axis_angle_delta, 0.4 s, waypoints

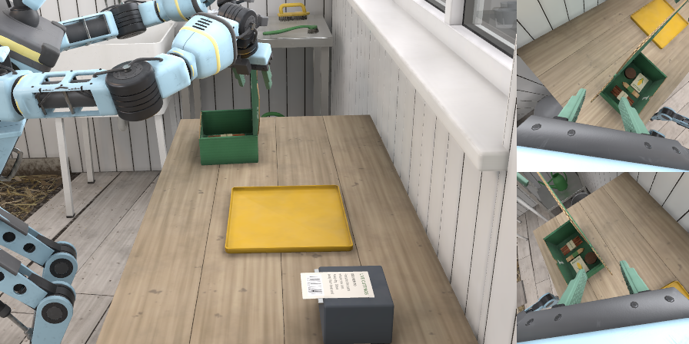R 676 -135 238, 28 49 -83, 84 -54 -3, 60. L 722 192 240, 20 -52 -83, -92 -40 2, 60. Base. Camera 350 -1670 669, 19 90 -40, 97 -22 -3

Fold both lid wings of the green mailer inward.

right position: 1.6 2.8 -4.9; rotation: -0.01 0.01 -1.00 5.0
left position: 1.1 -3.3 -4.9
base: 0.0 0.0 0.0
